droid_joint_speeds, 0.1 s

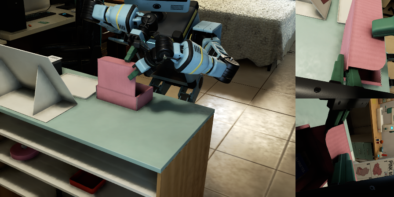R joints 151 1 -90 100 61 -96 9, 540 76 208, 82 -3 -57, 57 -1 82, 0. L joints 121 40 -64 86 116 -81 -44, 581 125 154, -2 -70 -72, -100 3 0, 6. Torso joints 259. Base. Camera 1739 851 726, -78 -44 -44, -50 86 3

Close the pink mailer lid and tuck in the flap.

[0.00, 0.00, 0.00, 0.01, 0.00, -0.01, 0.01, 1.00, 0.03, -0.01, 0.02, 0.00, 0.01, -0.03, 0.03, 0.58, 0.000, 0.000, 0.000, 0.00]
